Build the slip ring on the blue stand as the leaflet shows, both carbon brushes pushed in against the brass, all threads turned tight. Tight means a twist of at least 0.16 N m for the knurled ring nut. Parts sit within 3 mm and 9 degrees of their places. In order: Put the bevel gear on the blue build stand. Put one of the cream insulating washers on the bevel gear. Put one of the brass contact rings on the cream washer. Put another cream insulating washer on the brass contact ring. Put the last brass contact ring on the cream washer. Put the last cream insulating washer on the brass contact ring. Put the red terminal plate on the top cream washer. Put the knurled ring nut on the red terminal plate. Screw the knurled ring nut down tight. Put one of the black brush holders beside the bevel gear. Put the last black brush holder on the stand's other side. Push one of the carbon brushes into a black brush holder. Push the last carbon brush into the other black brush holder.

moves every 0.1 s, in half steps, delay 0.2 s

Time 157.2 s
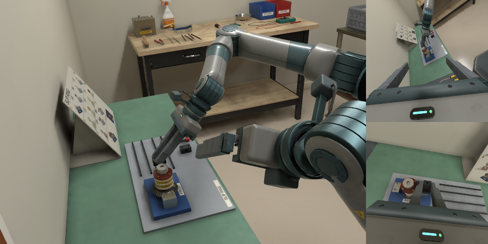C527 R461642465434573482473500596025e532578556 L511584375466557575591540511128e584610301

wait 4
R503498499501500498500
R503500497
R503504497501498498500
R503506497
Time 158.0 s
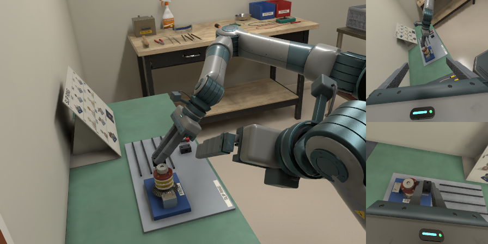C527 R461643465435574482473500596025e532578556 L511584375466557575591540511128e584610301

R503510499
R503510499
R502510501
R503510499
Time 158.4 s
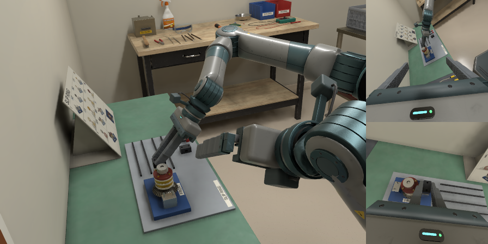C527 R461644464435574481472500596025e532578556 L511584375466557575591540511128e584610302

R503510499
R503510499
R503510499
R504510500
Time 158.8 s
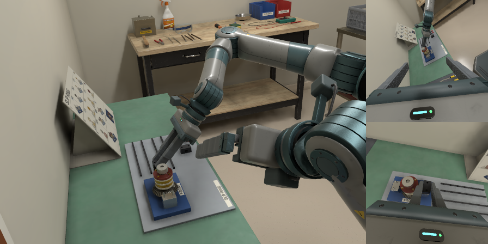C527 R461646464435574481472500596025e531579556 L511584375466557575591540511128e584610302

R504508500
hold
hold
hold
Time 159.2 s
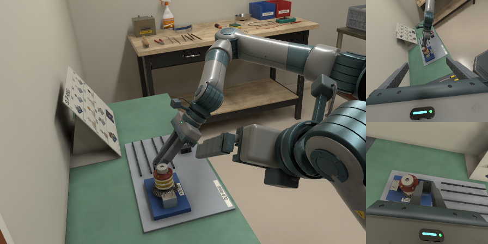C527 R461648464435574481472500596025e531580556 L511584375466557575591540511128e584610302

R503500499501500498510
R503500499501500498506
hold
hold
hold
